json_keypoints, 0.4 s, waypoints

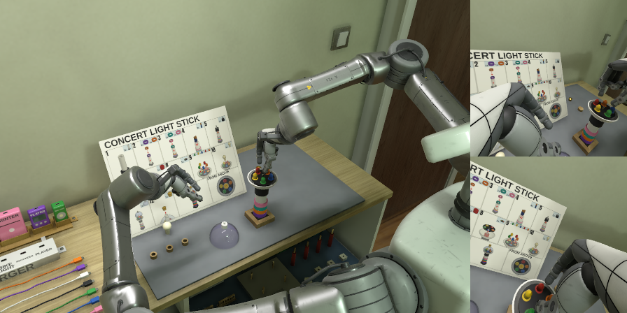R 610 1 221, 4 13 -99, 94 -34 -1, 16, tips 15 28 134, 16 73 135, 7 47 80, -11 43 71. L 622 218 215, -29 -64 -71, -91 41 0, 12, tips 15 -31 134, 16 -71 136, 7 -47 80, -11 -43 72. Base. Camera -137 686 986, 64 -50 -59, -60 -80 3
{"right": {"points": [605.1, -14.4, 340.3, 592.9, 7.1, 221.5, 626.3, -5.1, 221.2], "thumb": [14.9, 28.3, 134.1], "index": [16.5, 72.8, 135.4], "middle": [7.0, 47.5, 80.4], "ring": [-10.6, 43.1, 70.8]}, "left": {"points": [656.4, 295.6, 299.6, 607.2, 224.7, 214.6, 636.2, 211.7, 214.7], "thumb": [15.3, -30.9, 134.1], "index": [16.4, -70.9, 135.9], "middle": [6.9, -47.0, 80.1], "ring": [-11.1, -43.4, 71.5]}, "base": [0.0, 0.0, 0.000]}

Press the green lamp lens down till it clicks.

{"right": {"points": [607.8, 8.7, 337.5, 592.6, 15.2, 217.3, 625.7, 1.8, 217.7], "thumb": [15.4, 28.2, 134.1], "index": [16.3, 73.0, 135.4], "middle": [6.9, 46.9, 79.6], "ring": [-10.6, 43.1, 70.9]}, "left": {"points": [656.5, 294.3, 300.2, 606.8, 224.1, 215.1, 636.4, 210.7, 215.0], "thumb": [15.2, -31.0, 134.1], "index": [16.2, -70.6, 135.8], "middle": [6.9, -47.1, 79.7], "ring": [-11.2, -43.1, 70.9]}, "base": [0.1, -0.1, 0.000]}
